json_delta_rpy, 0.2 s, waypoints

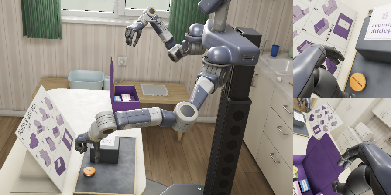R 421 -379 1177, 22 27 -94, 61 71 35, 34, tips 15 22 124, 23 71 125, 6 72 125, -10 40 65, -21 39 59. L 605 420 945, 0 -1 -100, -66 75 0, 76, tips 15 -1 125, 24 -92 125, 6 -92 125, -10 -40 66, -21 -39 60. Base. Camera 519 1554 1747, -10 -90 -43, -99 7 7

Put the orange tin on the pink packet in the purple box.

{"right": {"position": {"x": -0.5, "y": -0.4, "z": 0.0}, "rotation": {"roll": -0.4, "pitch": 0.1, "yaw": 0.6}, "thumb": {"thumb_x": -0.1, "thumb_y": 0.3, "thumb_z": 0.0}, "index": {"index_x": 0.0, "index_y": -0.6, "index_z": 0.0}, "ring": {"ring_x": 0.2, "ring_y": 0.1, "ring_z": -0.8}, "little": {"little_x": 0.2, "little_y": 0.0, "little_z": -0.8}}, "left": {"position": {"x": 1.2, "y": 4.2, "z": -1.2}, "rotation": {"roll": 0.5, "pitch": -0.1, "yaw": 0.1}, "thumb": {"thumb_x": 0.1, "thumb_y": -0.1, "thumb_z": 0.0}, "index": {"index_x": 0.0, "index_y": -0.2, "index_z": 0.0}, "middle": {"middle_x": 0.0, "middle_y": -0.2, "middle_z": 0.0}, "ring": {"ring_x": -0.1, "ring_y": -0.8, "ring_z": -0.9}, "little": {"little_x": 0.3, "little_y": 0.1, "little_z": 0.0}}, "base": {"forward": 0.0, "left": 0.1, "turn_left": 0.0}}
